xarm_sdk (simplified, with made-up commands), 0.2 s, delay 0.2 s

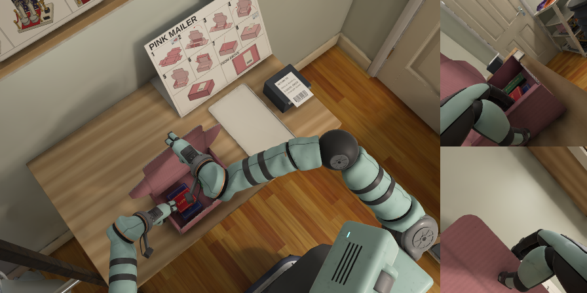R 630 81 1126, 57 0 -82, 82 1 57, 22, tips 13 22 104, 17 57 105, 4 57 105. L 543 196 911, 2 -17 -98, -10 98 -18, 30, tips 13 -18 105, 18 -60 106, 4 -60 105. Base. Camera 217 257 2222, 28 -23 -93, -64 -77 0
right.set_servo_cartesian([629.6, 80.6, 1126.3, 145.1, 0.2, 90.6])
right.set_gripper_position(231)
right.move_thumb(12.8, 22.2, 104.4)
right.move_index(17.4, 56.5, 104.9)
right.move_middle(3.5, 56.8, 105.1)
left.set_servo_cartesian([542.8, 196.1, 911.4, -169.9, 0.1, -174.3])
left.set_gripper_position(317)
left.move_thumb(12.7, -17.7, 104.7)
left.move_index(17.7, -60.3, 105.5)
left.move_middle(3.8, -60.5, 104.9)
base.move(0.0, 0.0, 0.0)

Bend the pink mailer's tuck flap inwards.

right.set_servo_cartesian([627.4, 81.1, 1126.3, 143.2, 0.2, 90.6])
right.set_gripper_position(111)
right.move_thumb(12.9, 28.5, 104.4)
right.move_index(17.4, 51.2, 105.0)
right.move_middle(3.6, 49.7, 105.1)
left.set_servo_cartesian([542.9, 195.7, 910.5, -169.9, 0.1, -174.3])
left.set_gripper_position(171)
left.move_thumb(12.7, -25.7, 104.7)
left.move_index(17.7, -51.7, 105.6)
left.move_middle(3.8, -54.7, 105.5)
